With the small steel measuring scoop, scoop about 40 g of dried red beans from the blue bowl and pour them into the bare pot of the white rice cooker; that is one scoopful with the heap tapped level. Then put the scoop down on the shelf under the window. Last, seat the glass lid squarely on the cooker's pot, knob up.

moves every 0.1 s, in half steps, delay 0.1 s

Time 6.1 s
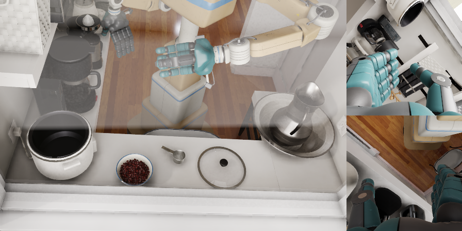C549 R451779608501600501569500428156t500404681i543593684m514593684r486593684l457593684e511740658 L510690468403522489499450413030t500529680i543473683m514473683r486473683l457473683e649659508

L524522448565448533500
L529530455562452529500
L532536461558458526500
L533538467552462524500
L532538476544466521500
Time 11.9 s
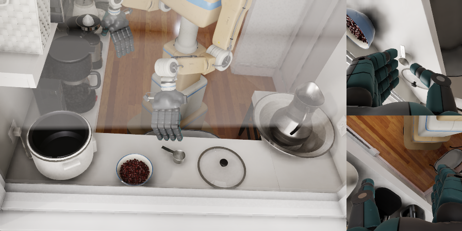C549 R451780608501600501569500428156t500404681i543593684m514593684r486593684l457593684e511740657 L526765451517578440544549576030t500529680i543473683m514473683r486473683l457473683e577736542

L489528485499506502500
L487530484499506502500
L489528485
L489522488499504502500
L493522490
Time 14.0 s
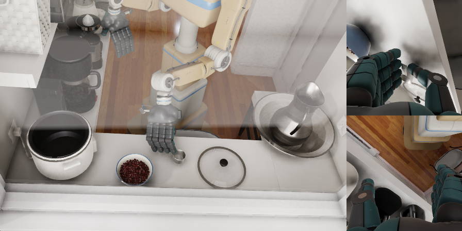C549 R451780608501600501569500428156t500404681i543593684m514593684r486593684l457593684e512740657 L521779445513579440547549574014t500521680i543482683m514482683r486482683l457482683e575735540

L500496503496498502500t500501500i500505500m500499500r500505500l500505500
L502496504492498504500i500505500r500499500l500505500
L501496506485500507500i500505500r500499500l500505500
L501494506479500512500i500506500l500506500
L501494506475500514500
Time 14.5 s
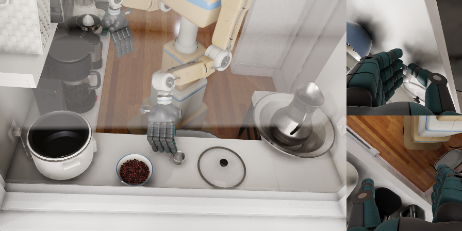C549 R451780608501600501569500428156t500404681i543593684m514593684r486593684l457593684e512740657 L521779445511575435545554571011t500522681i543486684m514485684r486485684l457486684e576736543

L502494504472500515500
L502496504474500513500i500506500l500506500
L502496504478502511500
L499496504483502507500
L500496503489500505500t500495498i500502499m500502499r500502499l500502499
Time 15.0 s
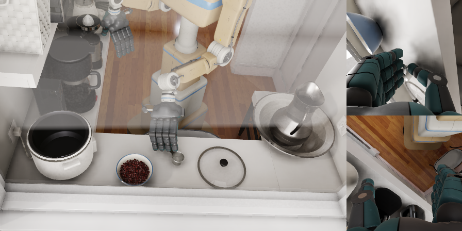C549 R451779608501600501569500428156t500404681i543593684m514593684r486593684l457593684e511740657 L522778445502560420537574556009t500522681i543487684m514487684r486487684l457487684e581739555

L500496503t500486495i500506498m500506498r500506498l500506498
L500496503497500500500t500478490i500510496m500510496r500510496l500510496
Lt500485494i500506498m500506498r500506498l500506498
L502498504t500491496m500505498r500505498
L503498502502500501500t500488495i500506497m500507497r500507497l500506497
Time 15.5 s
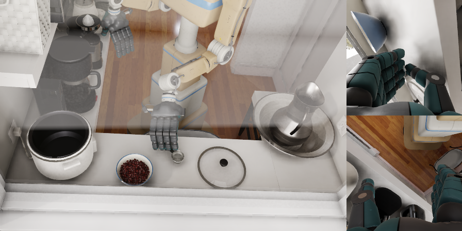C549 R451780608501600501569500428156t500404681i543593684m514593684r486593684l457593684e511740657 L521778445501555416535578552000t500514678i543491682m514491682r486491683l457491682e581739558

L502484501504498505500t500486494i500507497m500508497r500508497l500507497
L503466500504496508500t500484493i500508497m500509497r500509497l500508497
L500446497505494511500t500483492i500508497m500509496r500509496l500508497
L500438497505492513500i500508497l500508497
L500442497505494513500t500487495m500508497r500508497
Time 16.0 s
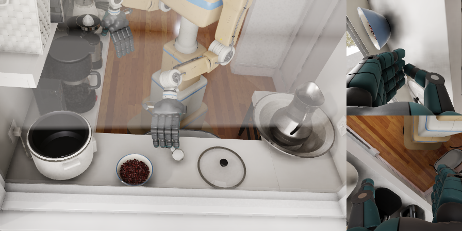C549 R451780608501600501569500428156t500404681i543593684m514593684r486593684l457593684e511740657 L522772445500557418530578555000t500511677i543492682m514492682r486492682l457492682e582739556

L501456498504496508500t500490496i500506498l500506498
L500474500502498504500t500490496m500506498
hold
L500496503t500489495i500507497m500507497r500509496l500507497
hold
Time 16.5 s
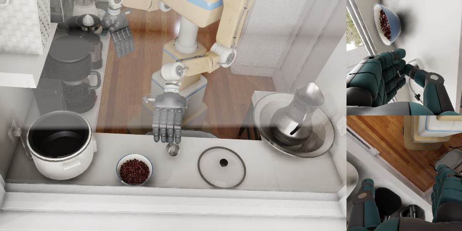C549 R451780608501600501569500428156t500404681i543593684m514593684r486593684l457593684e511740657 L521763444499560420522578558000t500510676i543493682m514493682r486493682l457493682e583739552

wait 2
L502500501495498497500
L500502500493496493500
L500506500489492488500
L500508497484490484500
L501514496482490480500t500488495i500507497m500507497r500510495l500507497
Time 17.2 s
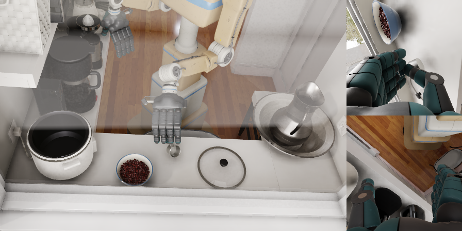C549 R451779608501600501569500428156t500404681i543593684m514593684r486593684l457593684e511740657 L522765443506555417525580554000t500510676i543493682m514493682r486493682l457493682e578739555

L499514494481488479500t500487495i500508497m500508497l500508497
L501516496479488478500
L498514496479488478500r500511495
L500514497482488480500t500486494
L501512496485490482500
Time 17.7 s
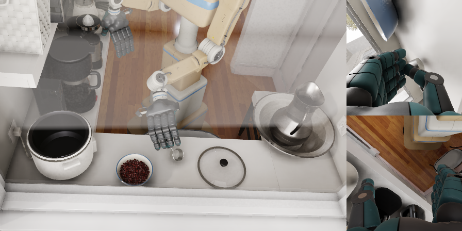C549 R451780608501600500569500428156t500404681i543593684m514593684r486593684l457593684e512740657 L522769441526535410536583543000t500510677i543494682m514494682r486494682l457494682e567737555

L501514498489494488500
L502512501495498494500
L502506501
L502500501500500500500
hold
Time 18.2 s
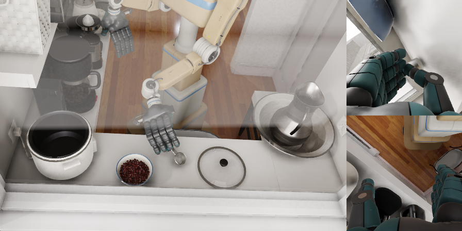C549 R451780608501600500569500428156t500404681i543593684m514593684r486593684l457593684e512740657 L522773440532527409541582538000t500510677i543494682m514494682r486494682l457494682e563736553

hold
Lt500493497i500504498m500504498r500506497l500504498
L502498501t500501500i500501500m500501500r500501500l500501500
Li500499500m500499500r500499500l500499500
Lt500501500i500498500m500498500r500498500l500498500
Lt500502500i500498500m500498500r500498500l500498500
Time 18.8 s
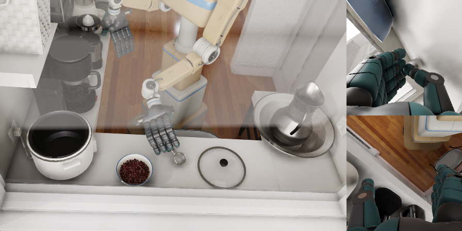C549 R451780608501600501569500428156t500404681i543593684m514593684r486593684l457593684e511740657 L522773440532527409541582539000t500512677i543493683m514493683r486493683l457493683e563736553

Lt500502500i500497500m500497500r500497500l500497500
Lt500512501i500489500m500489500r500487500l500489500
Lt500522502i500485500m500485500r500485499l500485500
Lt500524502i500485500m500485500r500483500l500485500
Lt500517502i500486501m500486501r500485501l500486501
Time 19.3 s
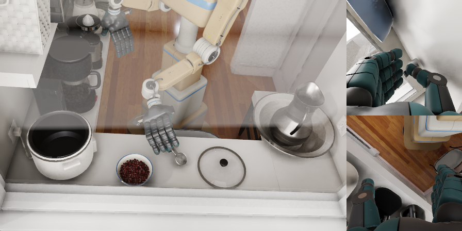C549 R451780608501600501569500428156t500404681i543593684m514593684r486593684l457593684e511740657 L522773440532527409541582539013t500521678i543482683m514482683r486482683l457482683e563736553

hold
Li500494500m500494500l500494500
hold
Li500499500m500499500r500499500l500499500
hold
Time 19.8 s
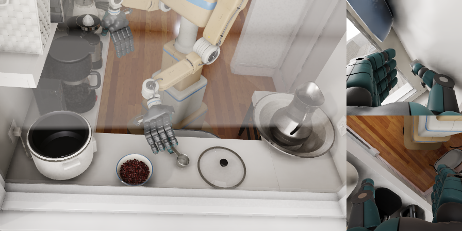C549 R451780608501600500569500428156t500404681i543593684m514593684r486593684l457593684e512740657 L522773440532527409541582539044t500537680i543468684m514468684r486468684l457468684e563736553

Lt500501500
L502498504503500500500
L502498504507502500500
L501498506514506500500
L501500506522508501500
L503502507528510502500
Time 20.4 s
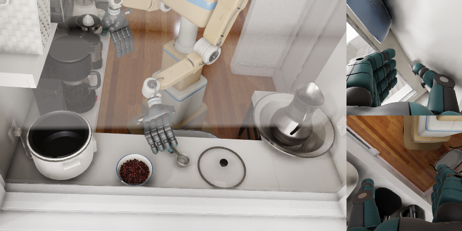C549 R451780608501600500569500428156t500404681i543593684m514593684r486593684l457593684e512740657 L522773441529534411543579544044t500538680i543468684m514468684r486468684l457468684e566737553

L501502506530512502500
L500502507532512503500
L500502507532512503500
L501502506532512503500
L501504506532512503500
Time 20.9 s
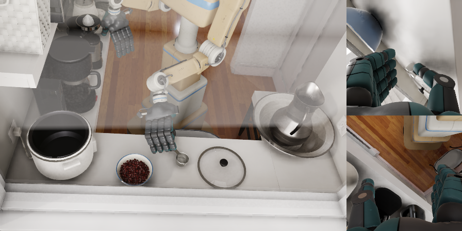C549 R451780608501600500569500428156t500404681i543593684m514593684r486593684l457593684e511740657 L521776442519560422547564560044t500538680i543468684m514468684r486468684l457468684e572737549

L498502506532512503500
L498502506533512501500
L498502506533512501500
L501504506534512504500
L501504506532512503500
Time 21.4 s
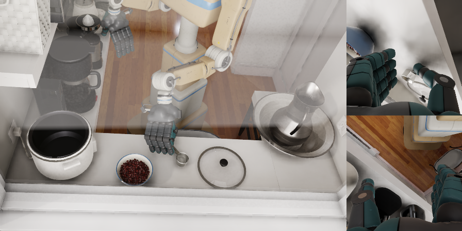C549 R451780608501600500569500428156t500404681i543593684m514593684r486593684l457593684e511740657 L521777444510579440554547570044t500538680i543468684m514468684r486468684l457468684e576734539

L501504506530512502500
L500504507525508503500
L501502506518506503500
L499500504510504500500t500502501
Lt500503501
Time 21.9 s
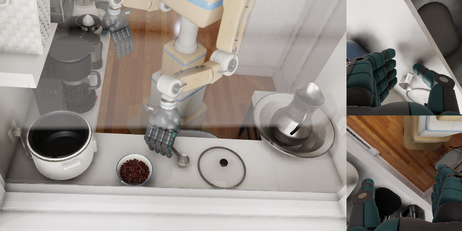C549 R451779608501600501569500428156t500404681i543593684m514593684r486593684l457593684e511740657 L520779445503592461560529574043t500536680i543468684m514468684r486468684l457468684e580729526

hold
hold
L508500506496502502500t500496500i500505500m500505500r500505500l500505500
L515500506490506503500
L523498506486508502500t500495500i500505500m500505500r500505500l500505500
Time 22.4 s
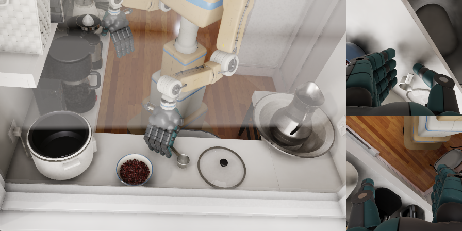C549 R451780608501600501569500428156t500404681i543593684m514593684r486593684l457593684e512740657 L521779445503592461561529574042t500536680i543469684m514469684r486469684l457469684e580729526

L527498504483512503500t500496500
L526498501480514503500t500498500
L525496496478514504500t500492498i500504499m500504499r500504499l500504499
L519496494478514504500t500488496i500506498m500506498r500506498l500506498
L515496493480512503500t500489497
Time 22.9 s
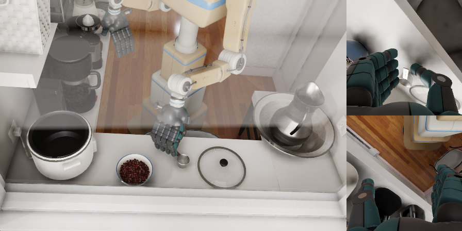C549 R451779608501600501569500428156t500404681i543593684m514593684r486593684l457593684e511740657 L527779445495585448568541561030t500530680i543474683m514474683r486474683l457474683e592733535

L511498495486510502500t500503502i500497501m500497501r500497501l500497501
L508504499492506501500
hold
L500498503497500500500
L500500503t500506501
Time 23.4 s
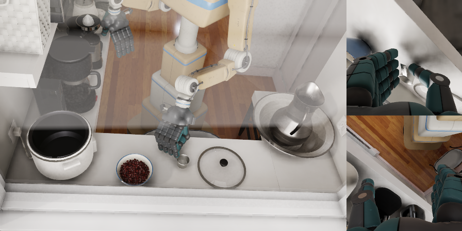C549 R451779608501600501569500428156t500404681i543593684m514593684r486593684l457593684e511740657 L529779443489579440571549551026t500525679i543474684m514474684r486474684l457474684e598734540

hold
L503500502t500501501i500503500m500503500r500503500l500503500
L509500501505502503500t500498501i500505500m500505500r500505500l500505500
L516498499508502506500i500505500m500505500r500505500l500505500
Lt500497501i500505500m500505500r500505500l500505500
